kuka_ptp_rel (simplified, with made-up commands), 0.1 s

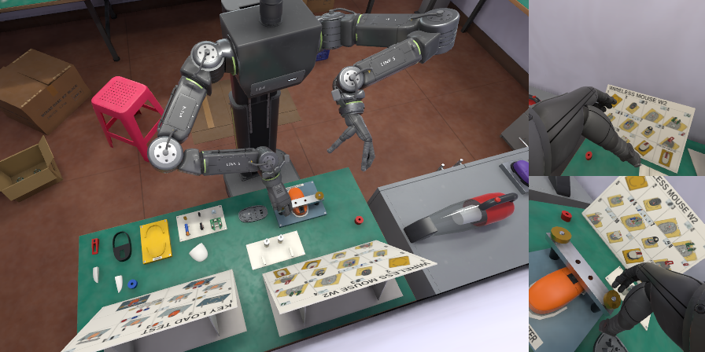R joints 69 46 -101 123 25 -69 85, 447 -112 81, 0 0 -100, 99 15 0, 53, tips 10 1 104, 20 67 105, 5 68 106, -9 34 52, -18 33 47. L joints 115 40 -105 133 43 -73 154, 502 35 370, 42 -62 -66, -85 -53 -5, 81, tips 13 10 103, 18 -89 104, 3 -89 105, -11 -90 102, -24 -88 86. Torso joints 786. Base. Camera 823 -334 1028, -46 19 -87, 37 93 0

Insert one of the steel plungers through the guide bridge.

R: PTP_REL {A1 0.47, A2 -0.05, A3 0.02, A4 0.16, A5 0.48, A6 -0.17, A7 -0.04}
R: GRIP(44.5)
SET_base({forward 0.2, left 0.0, turn_left 0.05})
